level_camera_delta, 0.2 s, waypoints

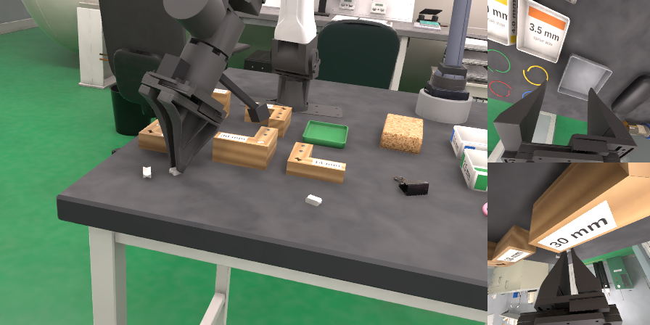R -62 272 607, -37 84 -40, 74 0 -67, 9. L 658 178 530, -2 100 -2, 100 1 -9, 75. Camera 287, 3 40 92, 100 -8 0

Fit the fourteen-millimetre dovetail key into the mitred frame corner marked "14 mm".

R502475513510497499496 L500500500
